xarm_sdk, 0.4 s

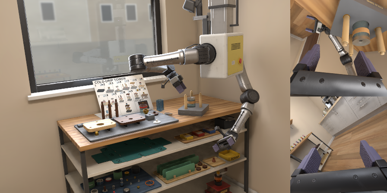R -97 237 682, -7 100 5, 85 8 -52, 94. L 244 112 983, -51 -19 -84, 35 -94 0, 83. Base. Camera -733 1728 1344, 62 -76 -21, -78 -62 -6
right.set_servo_cartesian([-97.5, 237.3, 681.5, -84.7, -58.4, -0.6])
right.set_gripper_position(850)
left.set_servo_cartesian([243.8, 112.1, 982.7, 179.8, 33.0, 20.6])
left.set_gripper_position(751)
base.move(0.0, 0.0, 0.0)

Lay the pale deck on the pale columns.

right.set_servo_cartesian([-97.5, 237.8, 681.6, -84.7, -58.4, -0.6])
left.set_servo_cartesian([304.3, 190.1, 970.0, 180.1, 23.7, 27.0])
base.move(-0.2, 0.0, 0.0)
